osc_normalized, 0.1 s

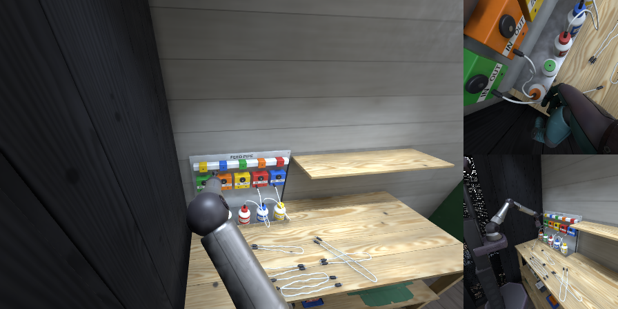R 702 219 260, 33 71 -62, 11 -68 -73, 13, tips 17 27 106, 17 67 108, 6 43 75, -10 40 67, -21 39 60. Base. Camera 33 143 929, 87 -12 -47, -13 -99 0

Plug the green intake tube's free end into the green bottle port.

[-0.036, -0.013, -0.009, -0.037, 0.019, 0.108, 0.73, 0.000, 0.000, 0.000, 0.000, 0.000, 0.000, 0.000, 0.000, 0.000, 0.000, 0.000, 0.000, 0.000, 0.000, 0.000, 0.000, 0.000, 0.000]
